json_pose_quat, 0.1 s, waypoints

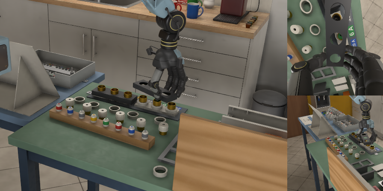R 838 -179 110, 1 -1 -100, 96 -27 1, 52, tips 0 -38 176, 30 37 178, 0 38 178, -30 38 178. Camera -410 -792 742, 79 45 -43, 51 -86 5
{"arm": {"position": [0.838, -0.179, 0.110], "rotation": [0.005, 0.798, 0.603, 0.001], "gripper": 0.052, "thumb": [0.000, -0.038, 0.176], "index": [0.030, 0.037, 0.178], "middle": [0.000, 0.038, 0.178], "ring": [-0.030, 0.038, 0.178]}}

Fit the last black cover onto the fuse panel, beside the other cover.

{"arm": {"position": [0.870, -0.183, 0.094], "rotation": [0.007, 0.704, 0.710, 0.004], "gripper": 0.037, "thumb": [0.000, -0.029, 0.173], "index": [0.030, 0.032, 0.177], "middle": [0.000, 0.032, 0.177], "ring": [-0.030, 0.032, 0.177]}}
